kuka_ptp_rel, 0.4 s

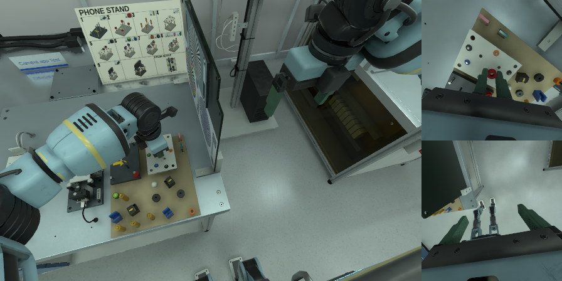R joints 108 39 -64 111 -75 115 -104, 393 -179 349, 0 0 -100, 0 -100 0, 110. L joints 93 27 -92 84 81 -82 -15, 516 137 71, -1 0 -100, -96 -30 1, 19. Torso joints 492. Base. Camera 195 80 655, 46 -18 -87, -30 -95 4

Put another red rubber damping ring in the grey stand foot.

R: PTP_REL {A1 -0.06, A2 -0.01, A3 -0.04, A4 -0.03, A5 -0.04, A6 -0.03, A7 -0.03}
L: PTP_REL {A1 0.40, A2 0.04, A3 1.12, A4 -17.12, A5 2.50, A6 0.87, A7 -17.37}
L: GRIP(10.6)
